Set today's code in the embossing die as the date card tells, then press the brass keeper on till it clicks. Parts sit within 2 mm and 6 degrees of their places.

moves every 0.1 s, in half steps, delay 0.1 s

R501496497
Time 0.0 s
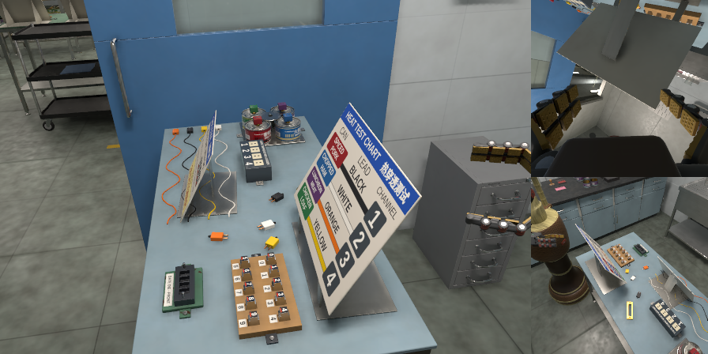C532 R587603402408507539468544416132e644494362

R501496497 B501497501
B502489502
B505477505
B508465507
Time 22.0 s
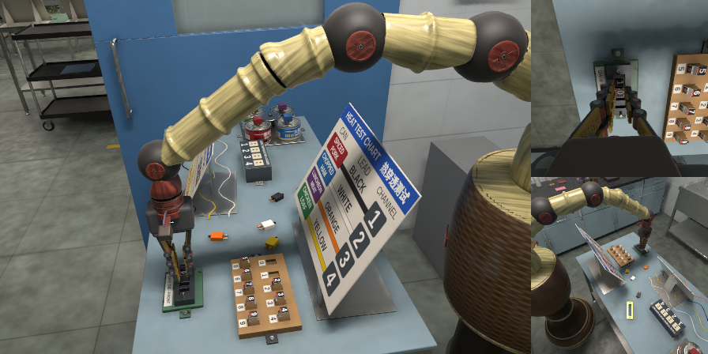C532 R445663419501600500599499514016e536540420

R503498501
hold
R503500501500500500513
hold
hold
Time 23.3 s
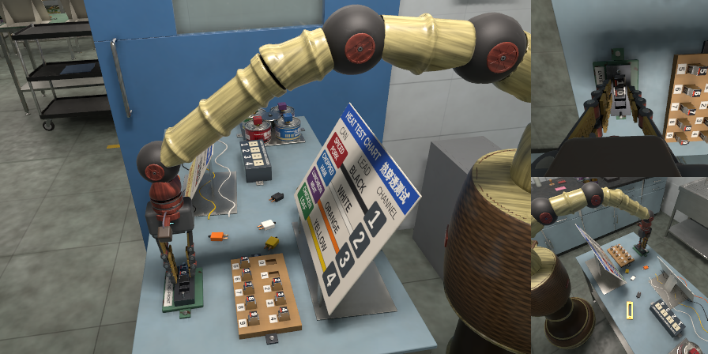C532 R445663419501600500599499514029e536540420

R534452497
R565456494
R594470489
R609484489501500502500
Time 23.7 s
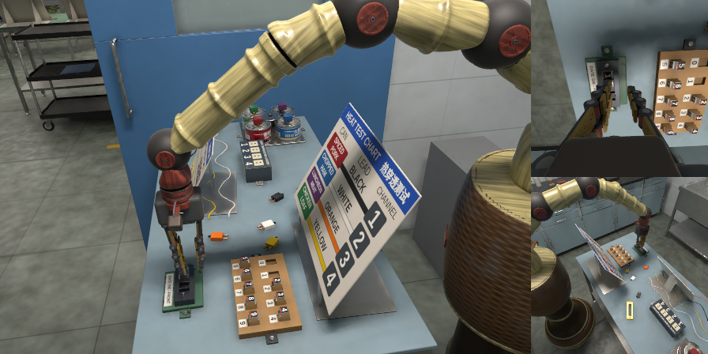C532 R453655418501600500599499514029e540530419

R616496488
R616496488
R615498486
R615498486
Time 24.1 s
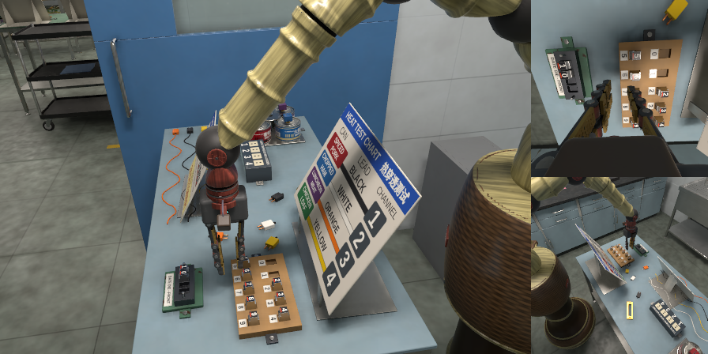C532 R476655415499600500599501514029e550513418

R609504487
R597512490
R568522495499500498500
R536526496
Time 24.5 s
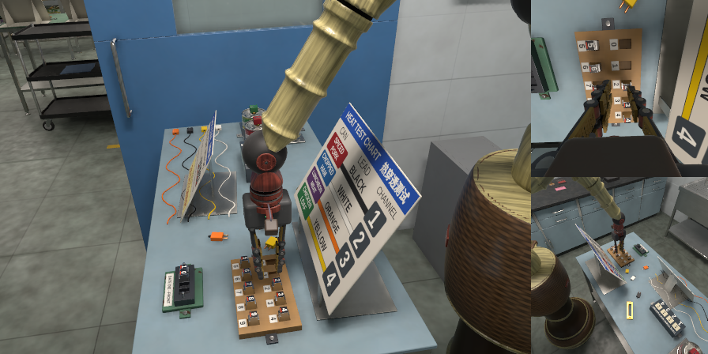C532 R496657412499600500599501514029e558504416

R511518499
R504506500
hold
hold
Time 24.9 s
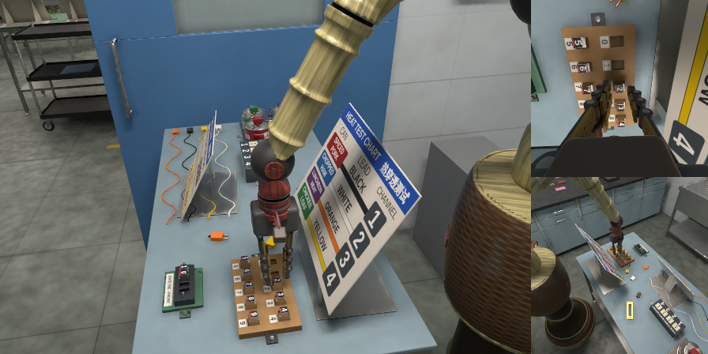C532 R498661412500600500599500514029e558505416

hold
hold
R501506502
R500514500
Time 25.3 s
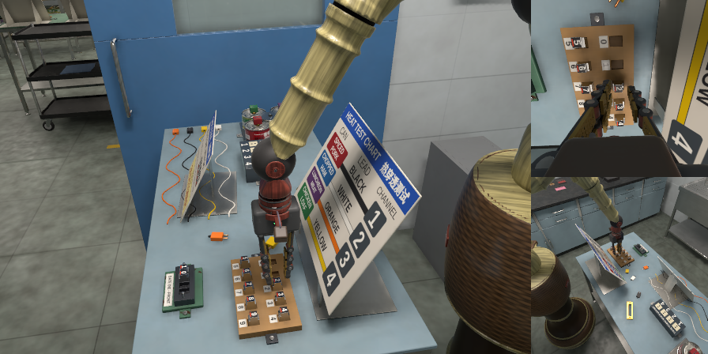C532 R499660412500600500599500514029e558505416

R500518500
R500516500
R503510501
hold
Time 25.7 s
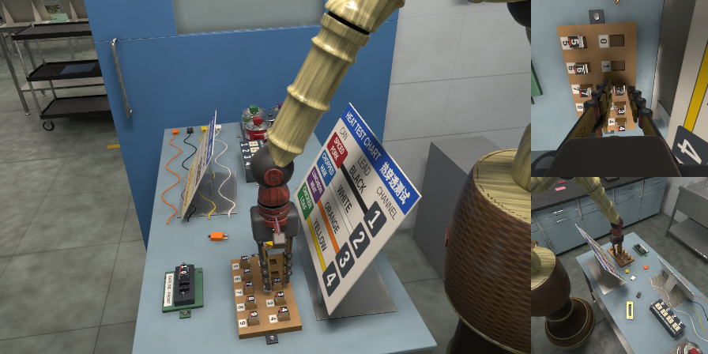C532 R498665412500600500599500514029e556507416

hold
R503494501501500502480
hold
Re480502500
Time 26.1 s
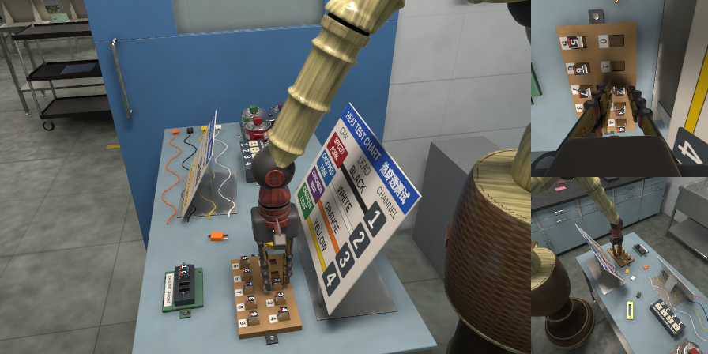C532 R498665412500600500599500514029e556508416

hold
R503498501
hold
hold
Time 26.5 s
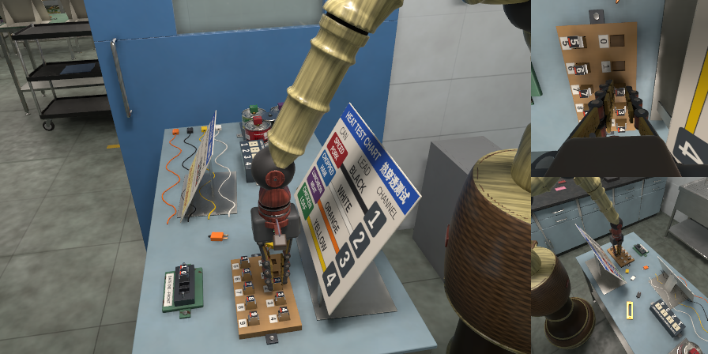C532 R498665412500600500599500514016e555507415

hold
hold
hold
hold
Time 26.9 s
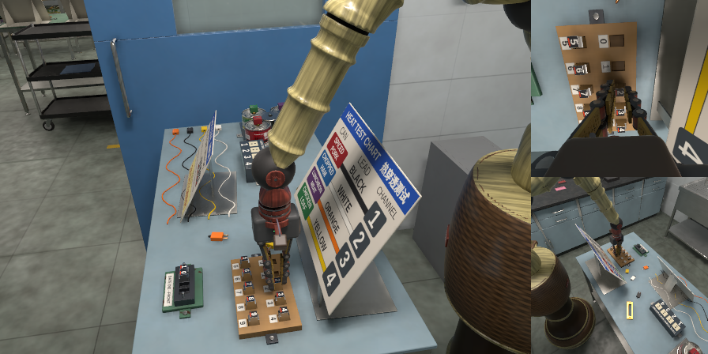C532 R498665412499600500599500514016e555507415

hold
R503480501
R501462502
R489436501
R475426503499500498500
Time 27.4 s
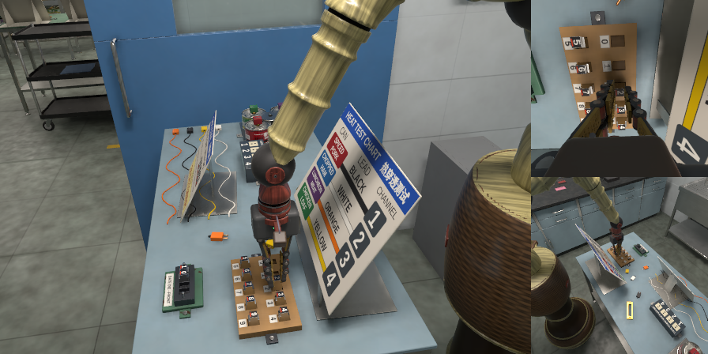C532 R498662412499600500599501514016e557505416

R439438502
R411466504498500496500
R392490506
R388496506
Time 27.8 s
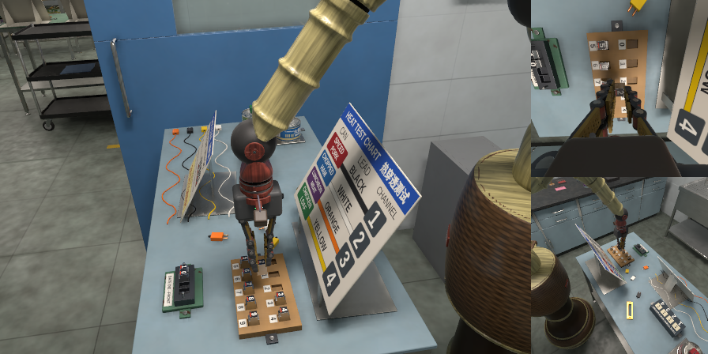C532 R487651412501600500599499514016e557504416

R391496507501500502500
R394494505501500502500
R396494504
R399498505
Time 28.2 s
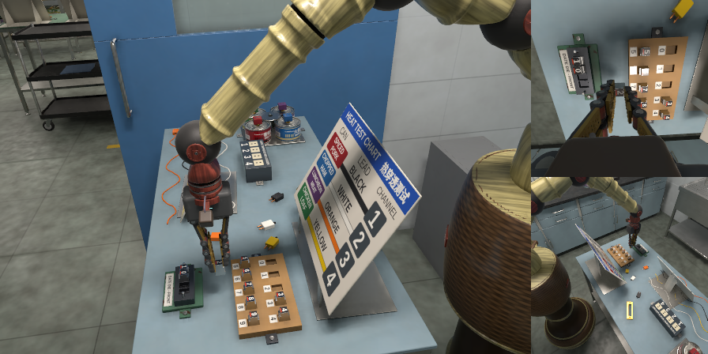C532 R464651413503600500599497514016e546517417

R418512505
R444526504501500502500
R474534501
R494528501
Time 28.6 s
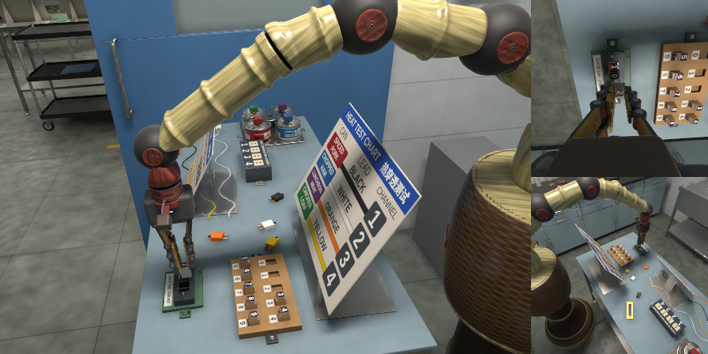C532 R446654414503600500599497514016e538533417

R504516500
hold
hold
hold
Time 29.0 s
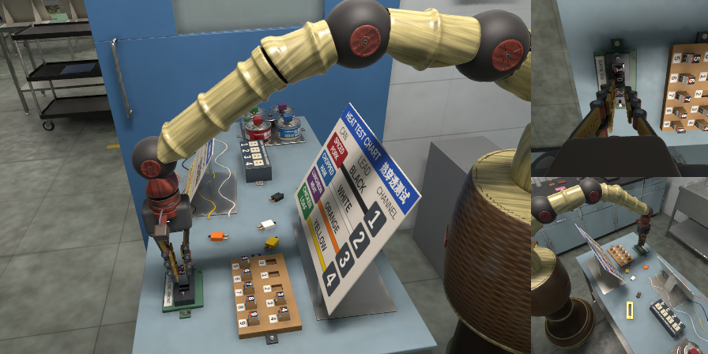C532 R445658414502600501599498514016e536537417

hold
hold
R504500500
R504506498
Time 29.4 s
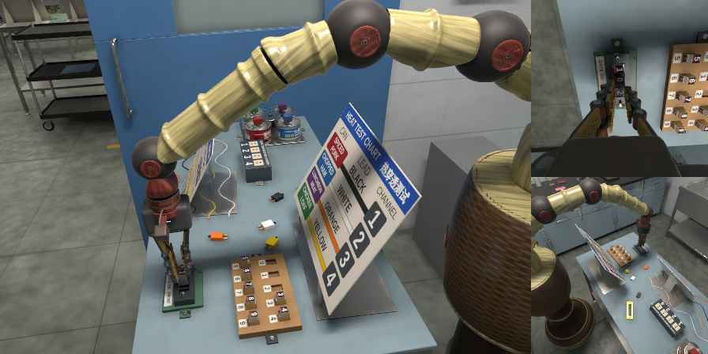C532 R445658414502600501599498514016e536537417

R504508498
R504504500
R503500501
R504502500
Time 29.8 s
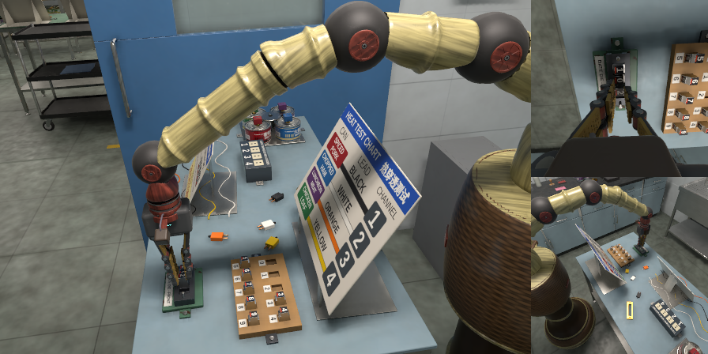C532 R445660414502600501599498514016e536539417

R504506500
R503504501
R503504501498500501500
R504504500499500503500
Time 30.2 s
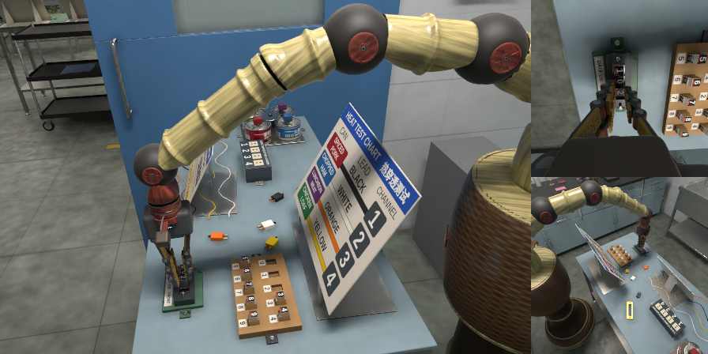C532 R445662414502600501599498514016e536540417

R504502500499500503500
R504498500
hold
hold
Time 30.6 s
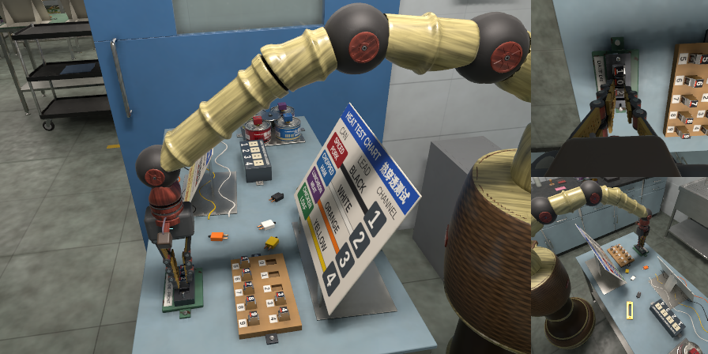C532 R445663414501600500599499514016e536540417

R504498500498500501513
hold
hold
hold
hold
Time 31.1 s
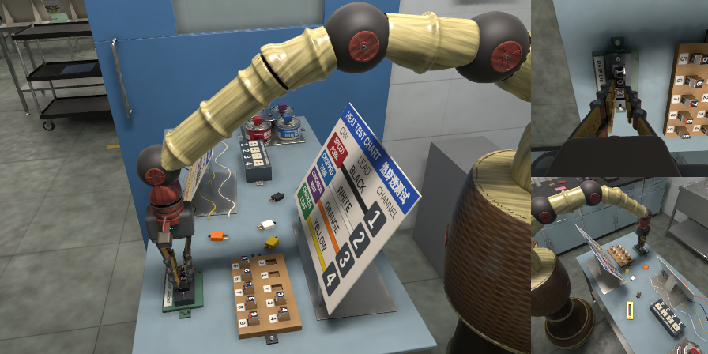C532 R445663414501600500599499514016e536539417

R504496503500500500500
hold
hold
hold
